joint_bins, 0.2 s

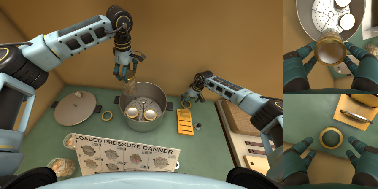R joints 61 47 -79 68 -105 74 100, 538 -337 68, 0 0 -100, -21 98 0, 76, tips 18 -46 131, 19 46 131, -19 46 131, -19 -46 131. L joints 96 23 -83 84 -86 100 -145, 506 69 342, 0 0 -100, -90 44 0, 59, tips 19 37 130, 19 -38 131, -19 -39 131, -19 37 131. Torso joints 751. Base. Head 0 53. Camera 130 -1 682, 60 0 -80, 0 -100 0

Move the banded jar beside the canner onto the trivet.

128 128 128 128 128 128 128 174 128 128 128 128 128 128 128 128 128 128 128 128 128 128 128 128 128 128 128 100 128 128 128 128 128 128 128 128 128 128 128 128 128 128 128 128 128 128
